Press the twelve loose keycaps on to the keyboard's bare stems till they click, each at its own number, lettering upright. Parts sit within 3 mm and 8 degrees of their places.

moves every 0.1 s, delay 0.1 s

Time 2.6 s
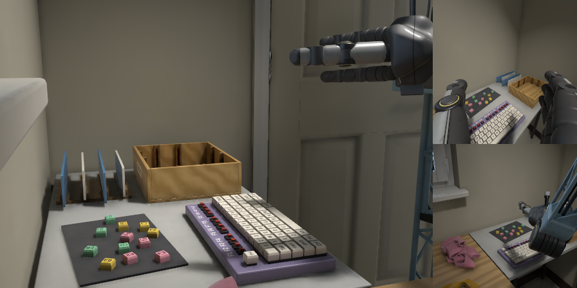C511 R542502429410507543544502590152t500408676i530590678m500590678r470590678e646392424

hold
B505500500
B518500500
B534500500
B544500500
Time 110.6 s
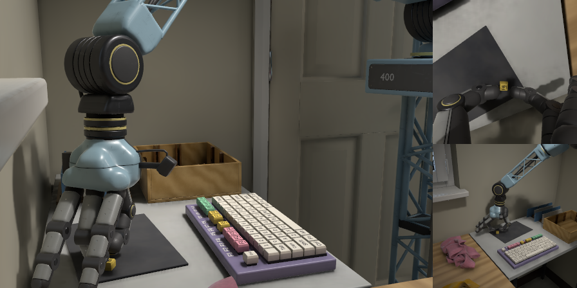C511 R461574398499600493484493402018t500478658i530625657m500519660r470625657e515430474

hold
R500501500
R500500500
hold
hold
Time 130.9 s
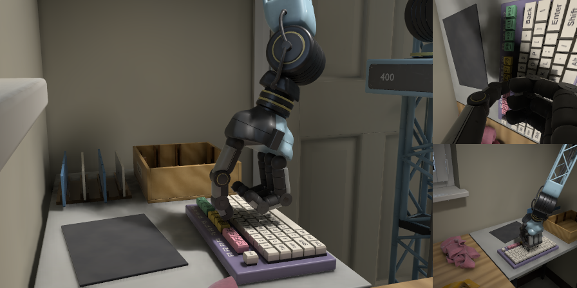C511 R506563426460591487586542527000t500500676i530514632m500514632r470514632e531397488

R497509506t500500499
R498512502
R499515500
R499519500e486519501
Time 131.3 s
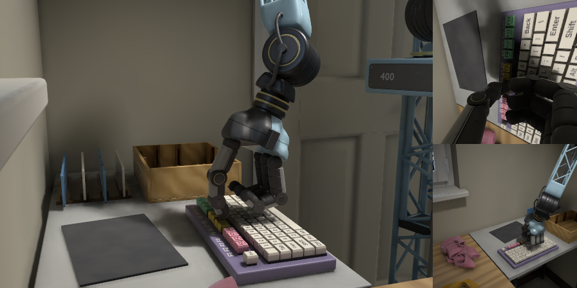C511 R505564429459590487586543527000t500500676i530514632m500514632r470514632e529399490

R499519500e487518501
R500517500e491514499
R501509500e497505499
R502500501t500502502e503497500
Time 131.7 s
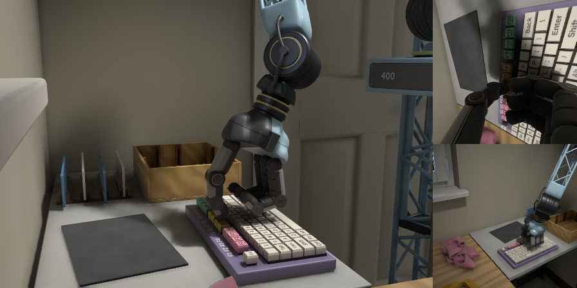C511 R504565429458590487586544527000t500499674i530514632m500514632r470514632e528400491

R500495504
R498492508t500503501
R497495511t500501500
R497502511
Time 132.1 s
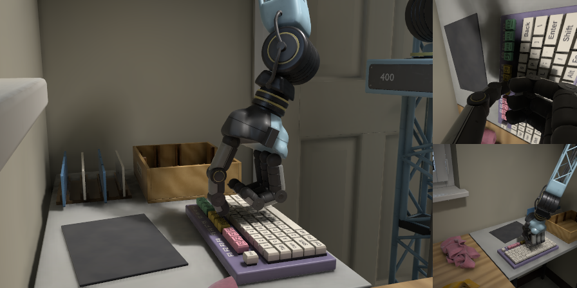C511 R505563431460591487586542527000t500500676i530514632m500514632r470514632e531397492

R497509507
R498512502
R499515499t500499500
R499519499t500499501
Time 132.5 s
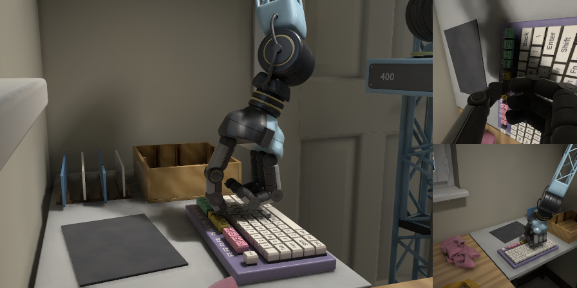C511 R503564433459590487586543527000t500501675i530514632m500514632r470514632e529398494

R499519500
R500517500
R501509500
R501500501t500500503
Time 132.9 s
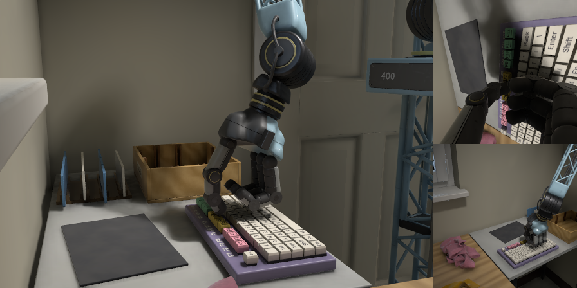C511 R503565433458590487586544527000t500500674i530514632m500514632r470514632e528399494

R499495504
R497492508t500500502
R497495510t500501500
R497501510t500500499
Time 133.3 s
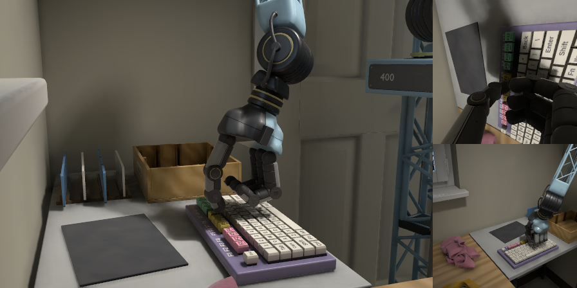C511 R503563435460591487586542527000t500500677i530514632m500514632r470514632e531396495

R497509506
R498513502
R499514500
R499518500
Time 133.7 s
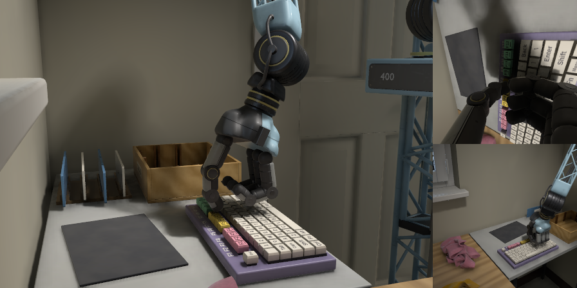C511 R502564438459590487586543527000t500500675i530514632m500514632r470514632e529398498

R499519500
R500516500t500501502
R501508501t500501503
R501500502e503498502
